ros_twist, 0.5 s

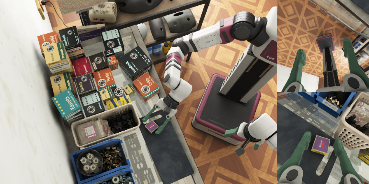R 574 -398 42, 80 -28 -53, -33 -94 0, 62. L 524 -56 200, 0 0 -100, 0 -100 0, 100. Camera 906 -317 1336, -32 -15 -94, -42 91 0

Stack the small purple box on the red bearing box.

right_twist: {linear: {x: 0.001, y: 0.000, z: -0.019}, angular: {x: 0.00, y: 0.00, z: 0.00}}
right_gripper: {position: 0.041}
left_twist: {linear: {x: 0.000, y: 0.000, z: 0.000}, angular: {x: 0.00, y: 0.00, z: 0.00}}
left_gripper: {position: 0.100}
